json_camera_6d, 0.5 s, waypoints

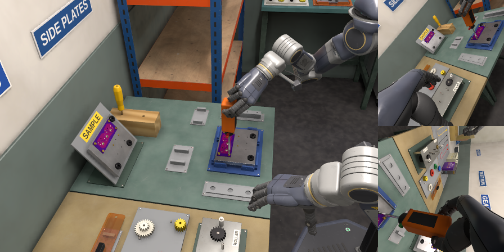R 125 -55 1074, -65 43 63, -31 60 -74, 36, tips 14 22 124, 22 72 125, 5 73 125, -11 43 56, -22 42 51. L 200 182 729, 5 77 63, 75 39 -54, 96, tips 15 12 123, 21 -106 124, 4 -106 125, -13 -107 122, -28 -104 102. Base. Camera 864, -6 -77 -63
{"right": {"position": [0.125, -0.055, 1.074], "rotation": [0.689, 0.676, 0.260, -0.313, 0.601, -0.735], "gripper": 0.036, "thumb": [0.014, 0.022, 0.124], "index": [0.022, 0.072, 0.125], "middle": [0.005, 0.073, 0.125], "ring": [-0.011, 0.043, 0.056], "little": [-0.022, 0.042, 0.051]}, "left": {"position": [0.200, 0.182, 0.729], "rotation": [0.661, -0.502, 0.557, 0.748, 0.388, -0.538], "gripper": 0.096, "thumb": [0.015, 0.012, 0.123], "index": [0.021, -0.106, 0.124], "middle": [0.004, -0.106, 0.125], "ring": [-0.013, -0.107, 0.122], "little": [-0.028, -0.104, 0.102]}, "base": [0.000, 0.000, 0.000]}

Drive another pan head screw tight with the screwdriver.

{"right": {"position": [0.126, -0.051, 1.076], "rotation": [0.695, 0.671, 0.256, -0.312, 0.604, -0.734], "gripper": 0.021, "thumb": [0.021, 0.059, 0.110], "index": [0.021, 0.053, 0.120], "middle": [0.005, 0.055, 0.119], "ring": [-0.010, 0.043, 0.056], "little": [-0.021, 0.041, 0.052]}, "left": {"position": [0.199, 0.182, 0.729], "rotation": [0.661, -0.502, 0.557, 0.748, 0.388, -0.538], "gripper": 0.096, "thumb": [0.015, 0.012, 0.123], "index": [0.021, -0.106, 0.124], "middle": [0.004, -0.106, 0.125], "ring": [-0.013, -0.107, 0.122], "little": [-0.028, -0.104, 0.102]}, "base": [0.000, 0.000, 0.000]}
